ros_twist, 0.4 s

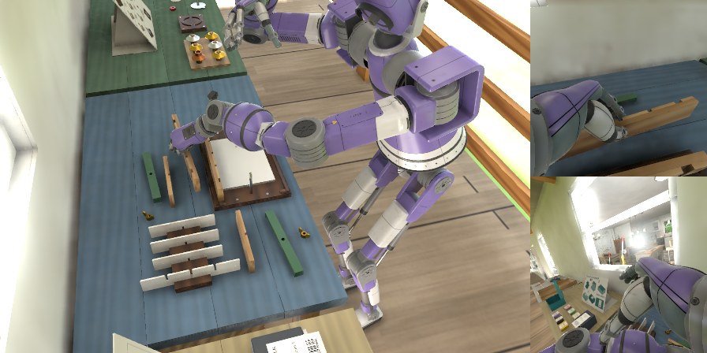R 413 -33 456, 1 81 -59, 92 22 31, 96, tips 15 -12 123, 21 106 124, 4 106 125, -13 107 122. L 592 -218 59, -1 -47 -88, -100 2 0, 11, tips 15 -31 124, 24 -57 126, 7 -57 126, -10 -38 63. Base. Camera 750 873 946, -26 -68 -69, -93 37 0

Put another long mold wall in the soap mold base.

right_twist: {linear: {x: 0.000, y: 0.000, z: 0.000}, angular: {x: 0.00, y: 0.00, z: 0.00}}
right_gripper: {position: 0.096}
right_thumb: {thumb_x: 0.000, thumb_y: 0.000, thumb_z: 0.000}
right_index: {index_x: 0.000, index_y: 0.000, index_z: 0.000}
right_middle: {middle_x: 0.000, middle_y: 0.000, middle_z: 0.000}
right_ring: {ring_x: 0.000, ring_y: 0.000, ring_z: 0.000}
left_twist: {linear: {x: -0.057, y: 0.020, z: 0.152}, angular: {x: 0.00, y: -0.01, z: -0.02}}
left_gripper: {position: 0.000}
left_thumb: {thumb_x: 0.000, thumb_y: 0.000, thumb_z: 0.000}
left_index: {index_x: 0.000, index_y: 0.000, index_z: 0.000}
left_middle: {middle_x: 0.000, middle_y: 0.000, middle_z: 0.000}
left_ring: {ring_x: 0.000, ring_y: 0.000, ring_z: 0.000}
cmd_vel: {linear: {x: 0.000, y: 0.000}, angular: {z: 0.000}}
